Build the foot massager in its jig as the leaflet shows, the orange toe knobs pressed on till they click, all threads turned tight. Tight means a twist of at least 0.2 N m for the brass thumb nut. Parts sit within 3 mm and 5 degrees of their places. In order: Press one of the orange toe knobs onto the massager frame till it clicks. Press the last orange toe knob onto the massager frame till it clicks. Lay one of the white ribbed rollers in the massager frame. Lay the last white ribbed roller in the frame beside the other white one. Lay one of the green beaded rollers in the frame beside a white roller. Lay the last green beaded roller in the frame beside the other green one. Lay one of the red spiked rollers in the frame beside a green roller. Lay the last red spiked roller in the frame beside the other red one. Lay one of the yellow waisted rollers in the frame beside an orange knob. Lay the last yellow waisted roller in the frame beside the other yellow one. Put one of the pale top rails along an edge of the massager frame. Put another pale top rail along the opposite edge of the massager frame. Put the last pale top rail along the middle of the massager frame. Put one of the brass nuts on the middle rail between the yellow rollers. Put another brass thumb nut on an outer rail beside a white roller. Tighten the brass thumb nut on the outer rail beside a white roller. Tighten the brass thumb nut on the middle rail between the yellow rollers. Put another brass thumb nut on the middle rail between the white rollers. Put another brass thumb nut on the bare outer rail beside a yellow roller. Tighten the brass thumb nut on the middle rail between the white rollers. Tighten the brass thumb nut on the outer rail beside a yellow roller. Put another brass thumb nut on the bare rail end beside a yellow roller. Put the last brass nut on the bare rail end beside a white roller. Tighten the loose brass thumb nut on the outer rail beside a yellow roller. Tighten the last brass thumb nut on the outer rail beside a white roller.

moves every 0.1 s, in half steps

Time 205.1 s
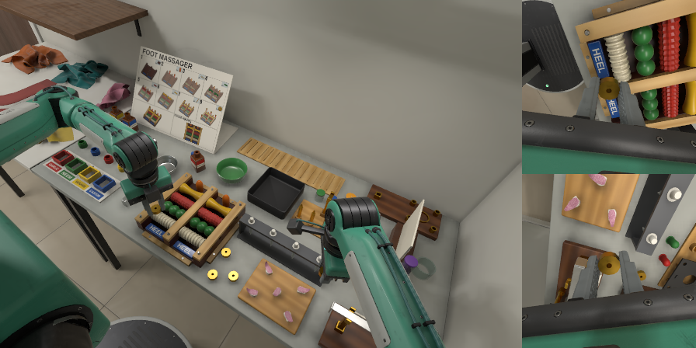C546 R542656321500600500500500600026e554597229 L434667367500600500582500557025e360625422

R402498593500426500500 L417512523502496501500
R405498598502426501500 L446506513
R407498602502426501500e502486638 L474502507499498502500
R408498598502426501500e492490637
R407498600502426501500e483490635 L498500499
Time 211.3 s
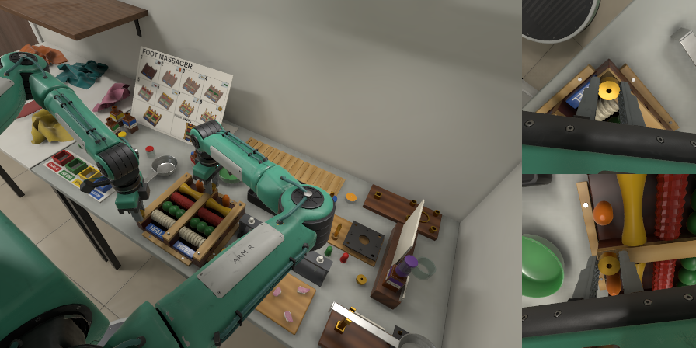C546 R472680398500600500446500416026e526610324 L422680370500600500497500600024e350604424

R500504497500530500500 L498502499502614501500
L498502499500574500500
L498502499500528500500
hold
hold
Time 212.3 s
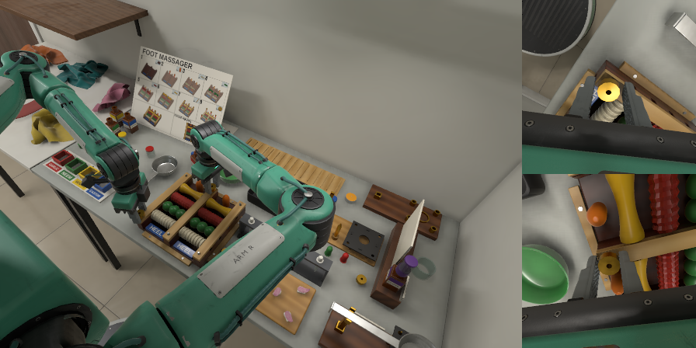C546 R472680398500600500441500419026e526610324 L422680370500600500496500600035e350603424

L500498497500378500500
L500498497500376500500
R500504497500500500510 L500498497502378501500e500516500
R500504497500500500509 L501500498500378500500
R500500497500490500500 L501500498500376500500
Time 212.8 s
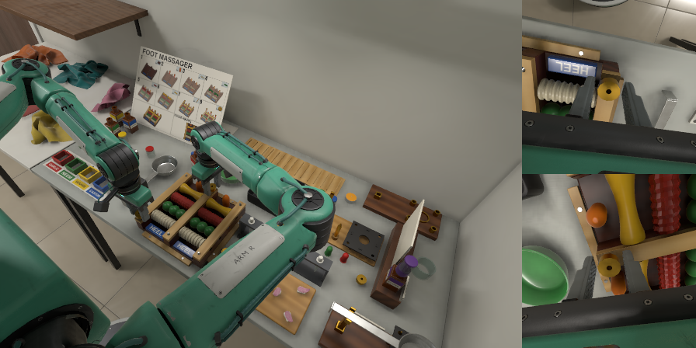C546 R472681398500600500441500419035e526611324 L422680370500600500408500540035e349608424

R500496497500448500500 L500498497500376500500
R500496497500406500500e497496503 L500498497500378500500e497516497
R500498497500384500500 L500498497500378500500
R501498498502378501500e497494503 L500500497500376500500
R500500497502376501500 L500500497500376500500
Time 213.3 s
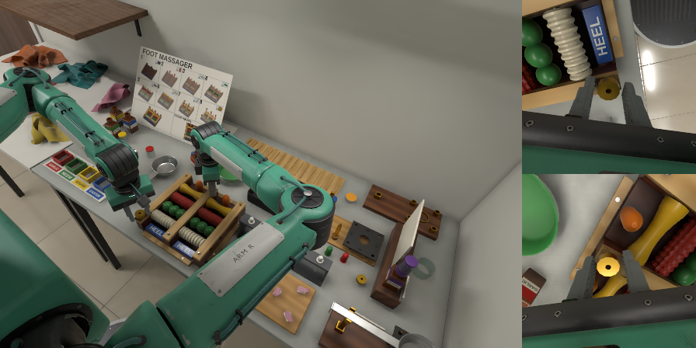C546 R472680398500600500527500404035e526610324 L422680370501600500425500434035e347613423

R501496498502378501500 L501498498500378500500
R500498497500376500500e497498503 L501498498500378500500e497518497
R500498497501376498500 L500500497500378500500
R498498499501376498500 L500498497500376500500
R500498497500378500500e497498503 L500498497498376499500e494524495
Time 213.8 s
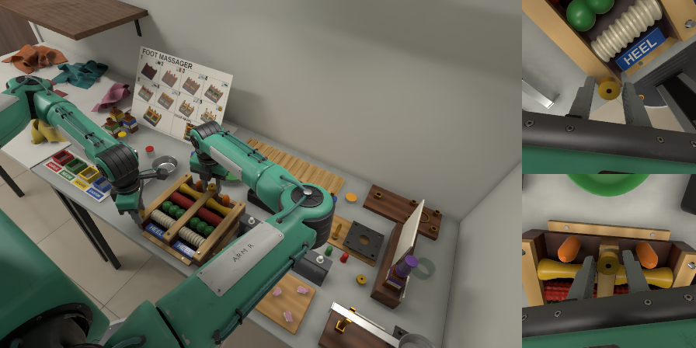C546 R472680398500600500598500483035e526609324 L422680370500600501526500403035e346619423

R501498498500378500500 L501498498500378500500
R500498497502376501500e499496502 L500500497499378502500e498520496
R500498497502376501500 L500500497500382500500
R501498498500376500500 L500500497500394500465
R500498497500376500500e497496503 L500498497498434499500
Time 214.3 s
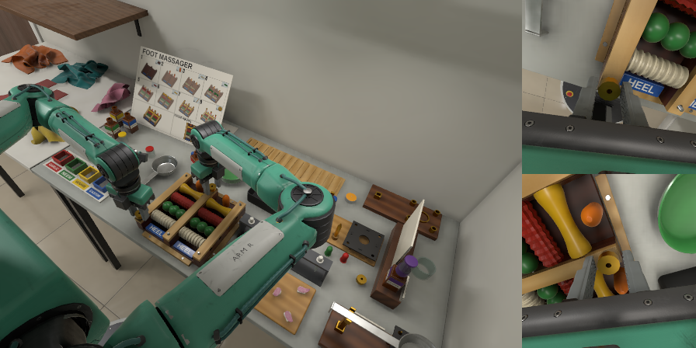C546 R472680398500600500567500574035e526608325 L422680370500600500594500465030e345625421

R500498497502378501500 L501498498500484500500e499498502
R500496497503378500500 L501498498501546498500
R500496497501386498500 L501498498501588498500
R500500497500426500500 L501498498500570500500
R500498500500470500500 L500498497500530500500
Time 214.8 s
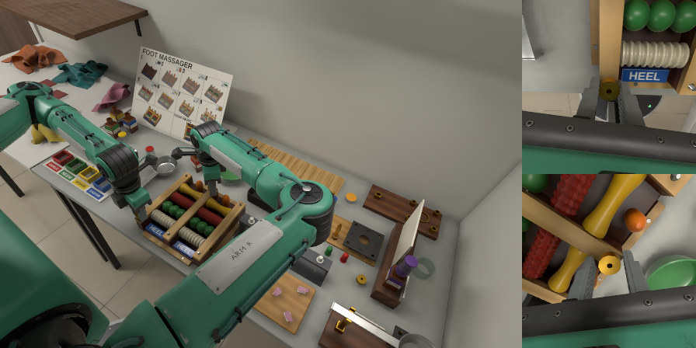C546 R472680398500600500474500597035e526607325 L422680370500600500577500436024e345623422

hold
hold
R500498497502452501500 L501498498500550500500
R500498497502400501500e499500502 L501498498502598501500e505480507
R500498497500378500500 L501498498503620500500
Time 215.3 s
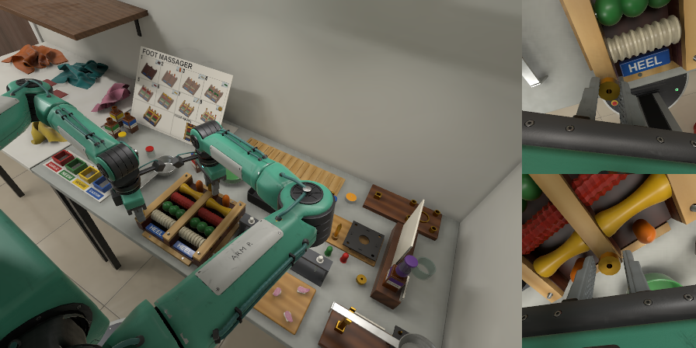C546 R471680398500600500434500575035e526607325 L422680370500600500540500409024e346621422

R501498498500384500465 L500498497503624500500
R501498498502428501500 L500498497503624500500e506474505
R500498497502482501500 L500498497502622501500
R501498498500546500500e497494503 L500498497502624501500
R500498497500594500500 L500498497501622498500
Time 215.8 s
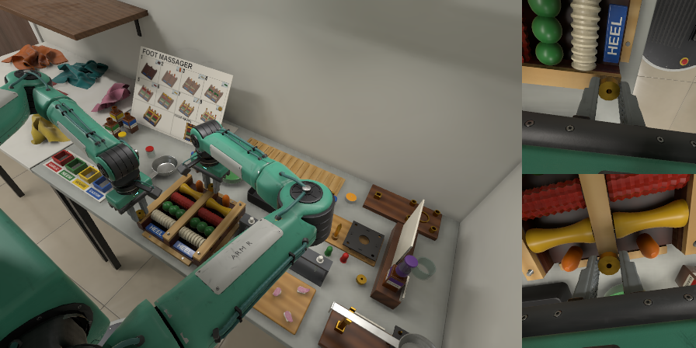C546 R471680398500600500421500561026e526607325 L422680370500600500435500424024e347615423

R501498498500618500500 L500498497501624498500e506474502
R501498498500622500500 L500498497503622500500
R501498498498624499500 L500498497503624500500
R501498498498624499500e497500503 L500498497501624498500
R500498497498624499500 L500498497500622500500e507480501
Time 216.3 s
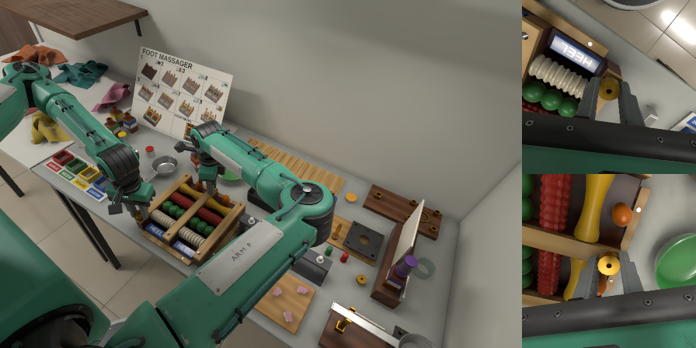C546 R471680398500600500519500598026e526608325 L422680370500600500403500524024e348610424

R500498497498624499500 L500498497500624500500
R501498496498624499500 L500498497501624498500
R501498496500622500500 L500498497501622498500
R501498496500624500500 L498498499500626500500e504478501
R501498496499624502500 L498498499500624500500
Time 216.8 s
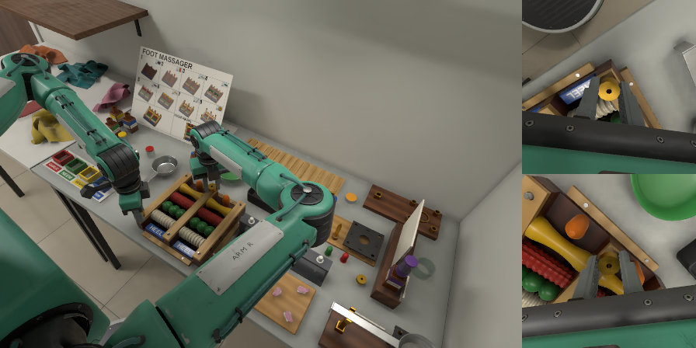C546 R472680398500600501597500526026e526608325 L422680370500600500481500598024e350604424

R501498496499624502500e500504500 L498498499500622500500
R500498497497624500500 L498498499500614500500
R500498497497624500500 L498498499500574500500
R500498497500622500500e500504500 L498498499500528500500
R500498497500622500500 Le500496500
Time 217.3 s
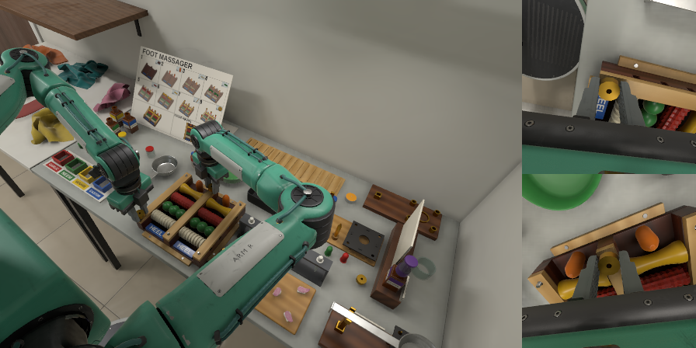C546 R472680398500600500565500424026e526609325 L422680370500600500545500589024e351601424

R500498497500622500500
R500498497500624500500
R500498497498624499500
R500498497498624499500e497508500
R500498497499616502500
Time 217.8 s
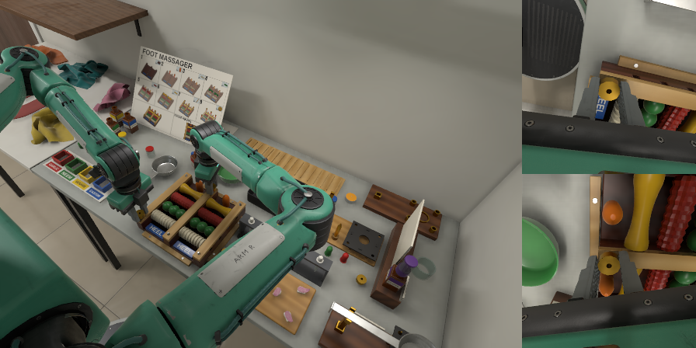C546 R472680398500600500461500408026e526610324 L422680370500600500545500589024e351600424

R500498497499576502500e499502502
hold
hold
R500498497500500500500
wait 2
L498498499501500498511
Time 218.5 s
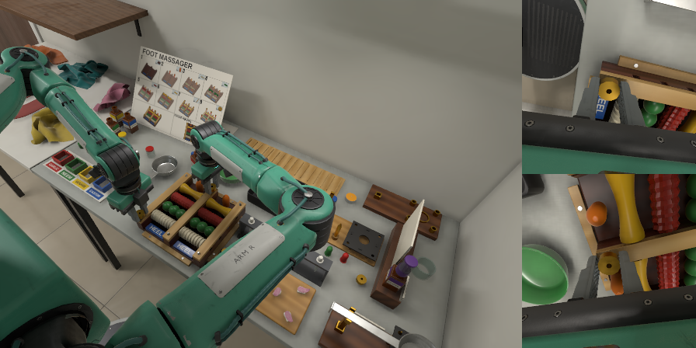C546 R472680398500600500441500419026e526610324 L422680370500600500545500589024e351601424

L498498499501490498500
L498498499500448500500
L500498497500404500500
L501500496500384500500
L500498497500378500500e496520499
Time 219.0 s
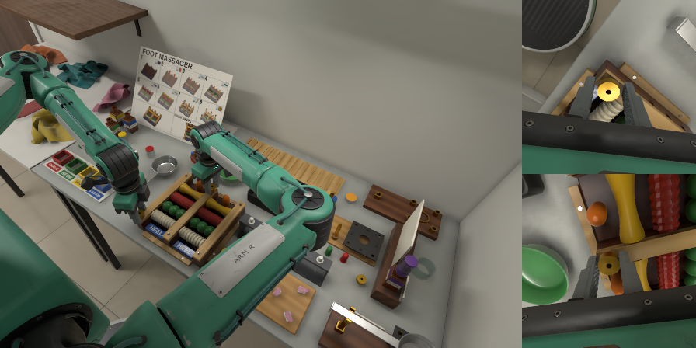C546 R472680398500600500441500419026e526610324 L422680370500600500490500600035e350604424

L501498498500376500500
R500498497500500500510 L501498498500376500500e494514501
R500498497500500500509 L500500497500376500500
R500498497500492500500 L500498497500376500500
R500498497500450500500 L500498497500378500500
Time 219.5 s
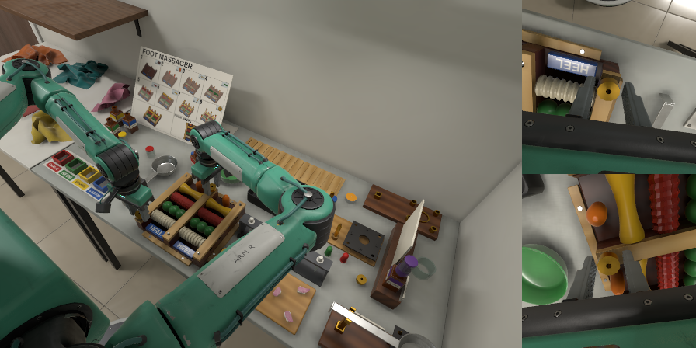C546 R472680398500600500443500418035e526610324 L422680370500600500406500534035e349609424

R501498498500406500500e497498503 L501498498500378500500e496518499
R501498498500382500500 L501500498500376500500
R500498497502378501500e497496503 L500498497500378500500
R500498497502376501500 L500498497500376500500
R501498498503378500500 L500498497500378500500
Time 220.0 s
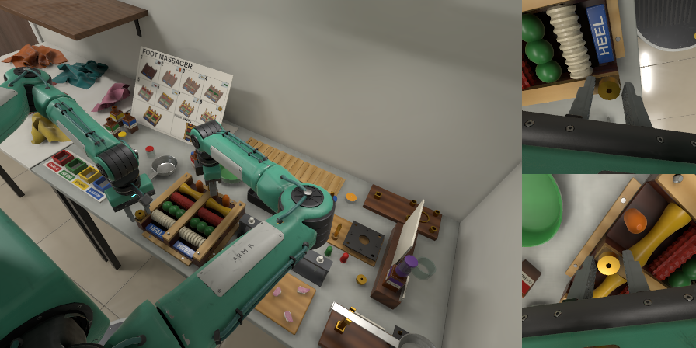C546 R472680398500600500538500407035e526609324 L422680370500600500429500430035e347614423

R500500497501376498500e497498503 L500500497500378500500e497520497
R500498497500376500500 L500500497500376500500
R500496497500378500500e497494503 L501498498500378500500
R501498498500378500500 L501498498498378499500
R500498497500378500500 L500498497498378499500e494520495
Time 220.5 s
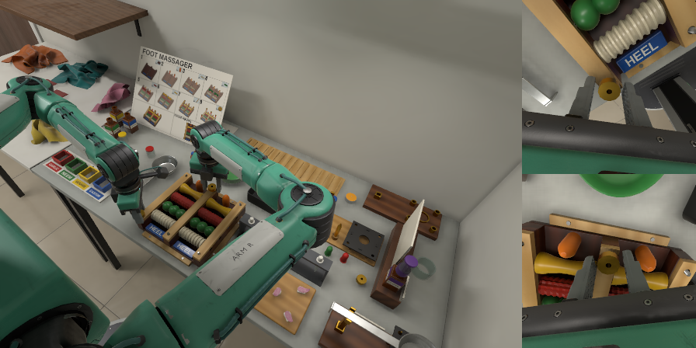C546 R472680398500600500600500494035e526608325 L422680370500600500532500405035e346620422

R500500497502378501500 L500500497500378500500
R500498497502376501500e499496502 L500498497500378500500
R501498498500378500500 L500498497500386500465
R500498497501376498500 L500498497500426500500
R500498497503376500500e499502502 L500500497500480500500
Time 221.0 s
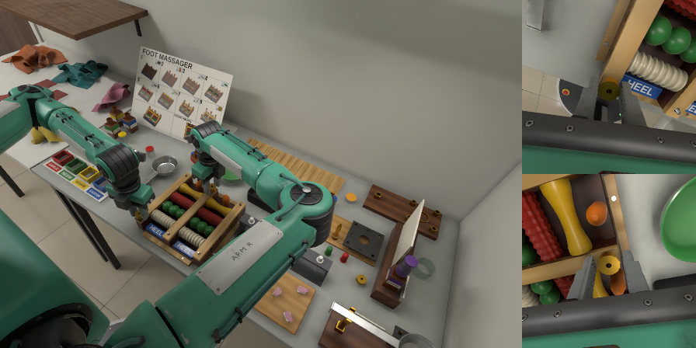C546 R472680398500600500549500587035e526608325 L422680370500600500596500473026e345626421

R500498497502378501500 L501498498500546500500
R501498498500386500500e497496503 L500500497500588500500e503478505
R500498497500426500500 L501498498500570500500
hold
hold
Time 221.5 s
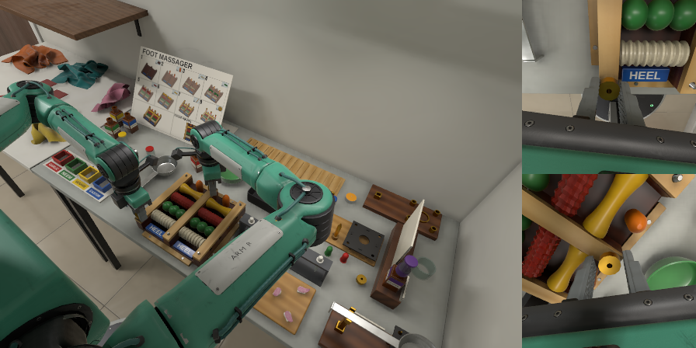C546 R471680398500600500474500597035e526607325 L422680370500600500576500435024e346623422

hold
R501498498500450500500 L501500498500550500500
R501498498502400501500e499498502 L500500497500600500500
R501500498502378501500 L500500497500622500500
R501498498503386500465 L500500497501622498500
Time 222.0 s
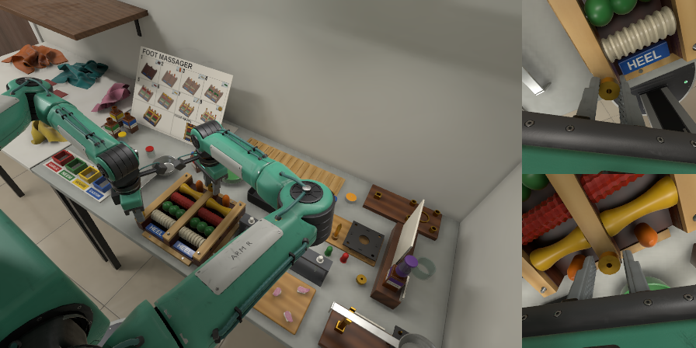C546 R472680398500600500426500567035e526607325 L422680370500600500529500404024e346620423

R500498497501428498500 L501500498501622498500e505474504
R500498497500480500500 L500500497503624500500
R500498497500544500500 L500500497503624500500
R500498497500594500500e499502502 L500500497502622501500
R500498497500618500500 L500500497502622501500
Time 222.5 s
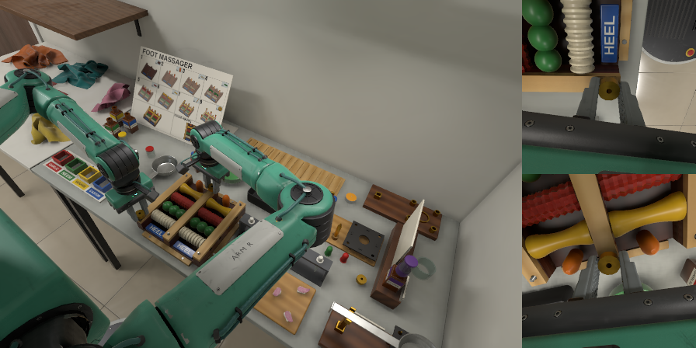C546 R472680398500600500427500568026e526608325 L422680370500600500427500432024e347614423

R500498497500624500500e499500502 L500500497501624498500e507476501
R500498497500624500500 L500500497501624498500
R500498497499624502500e499500502 L500500497501624498500
R500498497499622502500 L500500497501622498500
R500498497497622500500 L500500497501622498500
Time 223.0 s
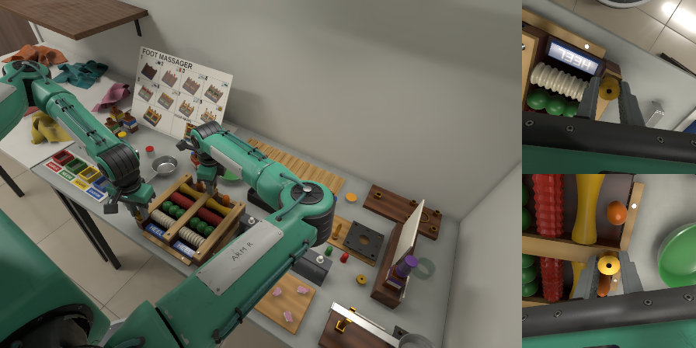C546 R472680398500600501529499596026e526608325 L422680370500600500407500536024e349609424

R500498497497624500500e497504503 L500500497501624498500e506476499
R500498497500624500500 L500500497501624498500
R500498497500624500500 L500500497501624498500
R500498497499624502500e500508500 L498500499500624500500
R500498497499622502500 L498500499500622500500
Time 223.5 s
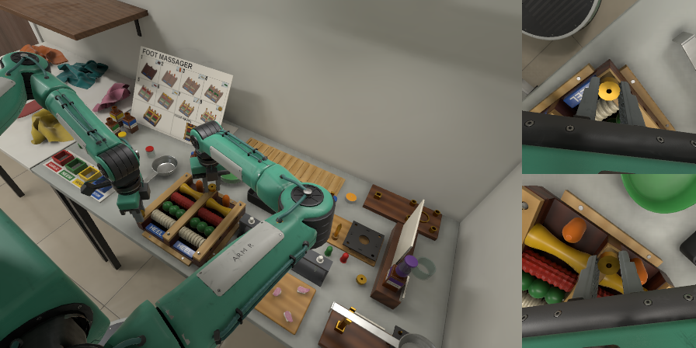C546 R472680398500600500599500515026e526609325 L422680370500600500492500600024e350603424

R500498497500624500500e499502502 L498500499500616500500e507480501
R500498497500624500500 L498500499500574500500
R500498497499622502500e499500502 L498500499501528498500
R500498497499624502500
R500498497498624499500
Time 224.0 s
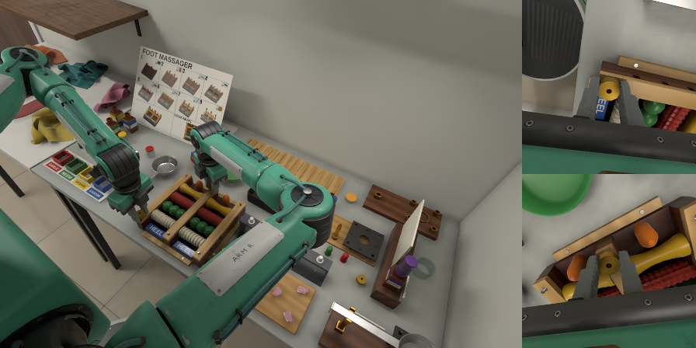C546 R471680398500600500556500417026e526609324 L422680370500600500546500589024e351601424

R500498497498622499500
R500498497500622500500e499502502
R500498497500624500500
R500498497499616502500
R501498496499574502500
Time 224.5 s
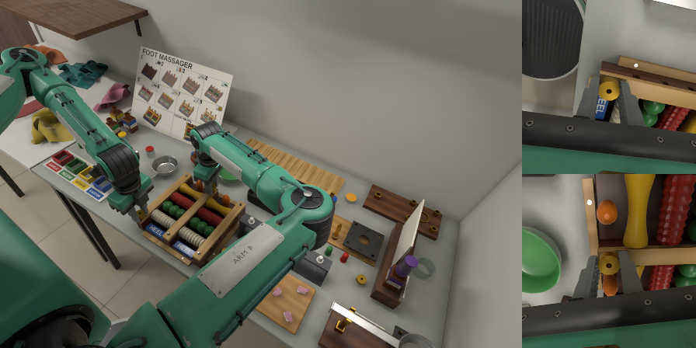C546 R471680398500600500452500412026e526610324 L422680370500600500546500589024e351601424

R501498496500528500500
hold
hold
R500498497498500499510
R500498497498490499509
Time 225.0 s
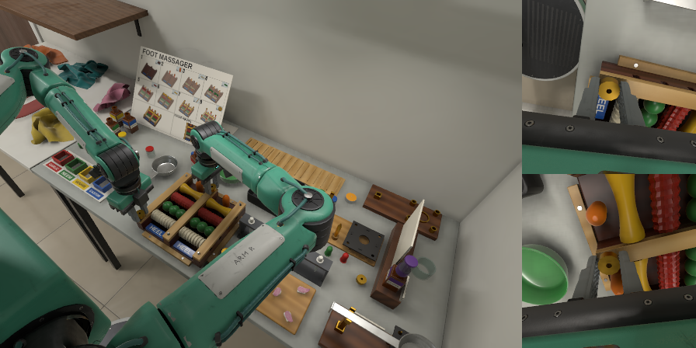C546 R472680398500600500441500419034e526611324 L422680370500600500546500589024e351601424

R500498497500448500500
R500498497502404501500
R500498497502382501500e499498502
R501498498500378500500
R500498500501378498500e496494505
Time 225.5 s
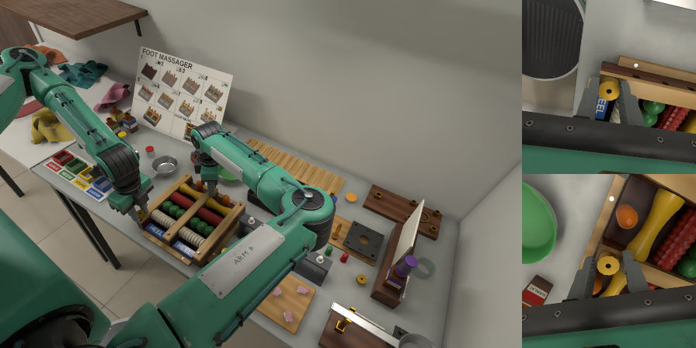C546 R472680398500600500516500401035e526610324 L422680370500600500546500589024e351601424

R498500499500376500500 L498500499500498500511
R498498499500376500500e499494502
R500498497502376501500 L498500499500490500500
R500496497502376501500 L500498497500450500500
R501498496500378500500e497498500 L501496496500406500500
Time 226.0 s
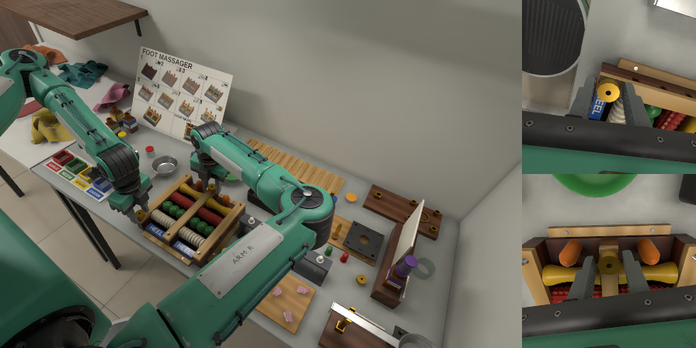C546 R471680398500600500596500472035e526610324 L422681370500600500532500595035e350602424

R500498497501378498500 L501498496500382500500
R498498499503376500500 L501498498502376501500
R500502497500376500500e497504503 L498502499500376500500
R501498498500376500500 L501498498500376500500e492520501
R501498498500376500500e497496503 L500498497500376500500
